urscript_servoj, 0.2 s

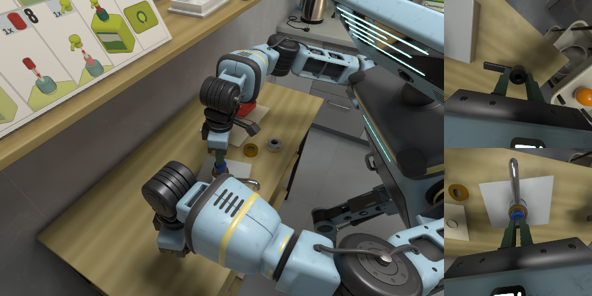R joints 135 5 -92 67 -77 95 -111, 571 2 158, 0 0 -100, 12 99 0, 10. L joints 137 27 -105 62 -74 89 -154, 649 236 130, 0 0 -100, 12 99 0, 33. Torso joints 346. Base. Camera 559 495 698, 1 -70 -71, -100 -2 0
servoj([2.3533, 0.0928, -1.6062, 1.1653, -1.3513, 1.6515, -1.9460]) # right
rq_move(233) # right
servoj([2.3887, 0.4734, -1.8412, 1.0797, -1.2939, 1.5588, -2.6894]) # left
rq_move(179) # left
set_torso([0.346])
set_base([0.000, 0.000, 0.0000])

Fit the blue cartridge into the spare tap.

servoj([2.3356, 0.0970, -1.6145, 1.1784, -1.3627, 1.6342, -1.9408]) # right
rq_move(255) # right
rq_move(255) # left
